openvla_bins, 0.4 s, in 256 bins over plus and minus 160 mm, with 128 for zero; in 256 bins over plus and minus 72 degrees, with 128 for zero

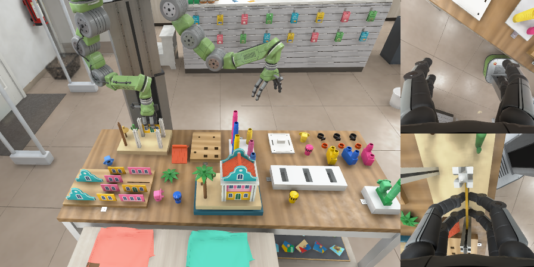R -262 -41 1365, 4 78 62, 6 -63 78, 0, tips 18 -7 147, 18 7 146, -18 7 146, -18 -7 146. L 360 -221 1374, 4 73 68, -90 33 -30, 126, tips 18 74 147, 18 -74 147, -18 -74 147, -18 74 147. Base. Camera 986, -4 -73 -68

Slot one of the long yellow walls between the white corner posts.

129 140 139 128 128 128 0 128 128 128 128 128 128 128 128 128 128 128 128 128 128 128 128 128 128 255 128 128 128 128 128 128 128 128 128 128 128 128 128 128 128
